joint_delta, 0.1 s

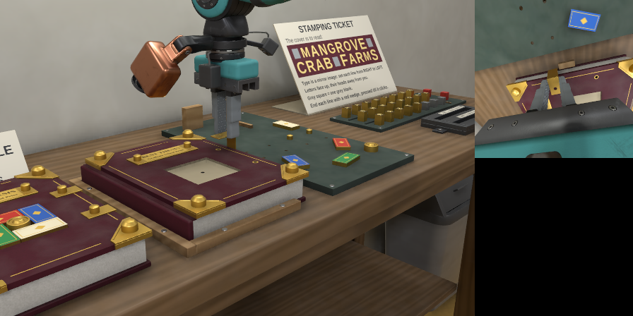R joints -10 8 97 0 75 -79, 722 113 67, 0 0 -100, -100 2 0, 22. Base. Camera 78 705 315, 68 -65 -32, -69 -72 -1

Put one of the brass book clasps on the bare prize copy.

R499501503500496501495 B500500500
